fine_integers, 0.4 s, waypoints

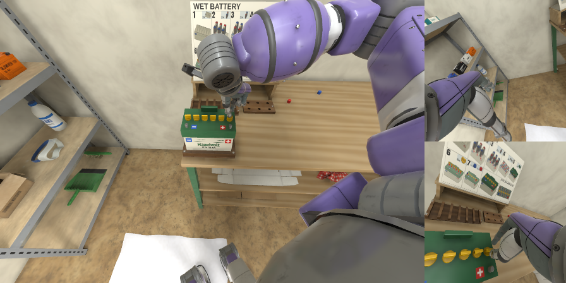R 422 -257 1040, 0 0 -100, 44 -90 0, 4, tips 11 34 124, 17 59 126, 7 45 63, -10 42 57. L 331 398 1093, 0 0 -100, -100 0 0, 96, tips 15 12 123, 21 -106 124, 4 -106 125, -13 -107 122. Base. Head -27 53. Camera 125 -34 1364, 53 -28 -80, -46 -89 0
42190,-25673,104012,30558,7136,2,363,1148,3355,12423,1681,5901,12553,681,4536,6265,-1039,4244,5657,33089,39808,109335,-22217,22202,-37,9600,1505,1199,12309,2109,-10566,12424,398,-10619,12530,-1255,-10690,12154,0,0,0,-4795,9314

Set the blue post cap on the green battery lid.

42170,-25670,105748,30566,7117,-2,746,1435,3099,12399,1592,6233,12550,586,4531,7154,-1038,4042,6500,33078,39804,109319,-22229,22210,-11,9600,1502,1196,12309,2112,-10563,12424,398,-10617,12530,-1257,-10692,12153,-2,-2,0,-4786,9303
